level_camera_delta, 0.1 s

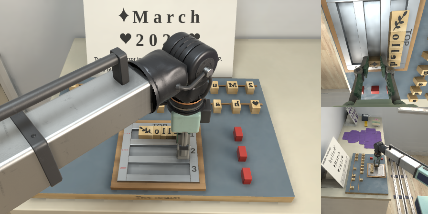R 42 527 396, 0 100 0, 3 0 100, 27. Camera 584, -1 72 70, 100 1 0

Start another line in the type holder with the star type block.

R503501500500500500491
